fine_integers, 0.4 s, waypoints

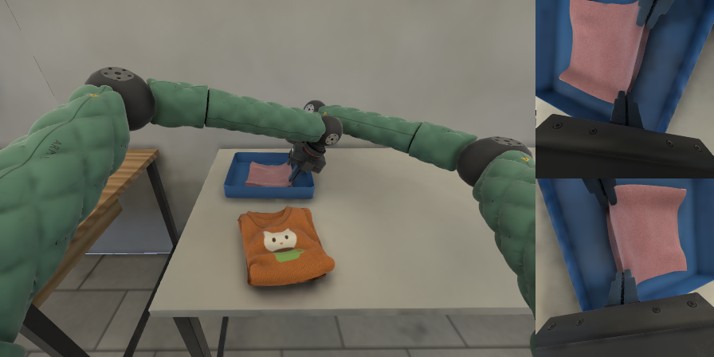R 910 -126 38, -20 41 -89, 4 91 41, 2. L 790 -119 39, 19 39 -90, -4 -91 -41, 2. Base. Camera 154 -7 442, 85 -3 -53, -4 -100 0
90956,-12622,3806,17,-28715,-6224,201,78983,-11895,3918,-27123,1063,-2551,179,0,0,0

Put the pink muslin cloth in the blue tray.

90935,-13526,3615,53,-28761,-6376,0,78863,-12807,3679,-27016,1044,-2645,39,1,4,0
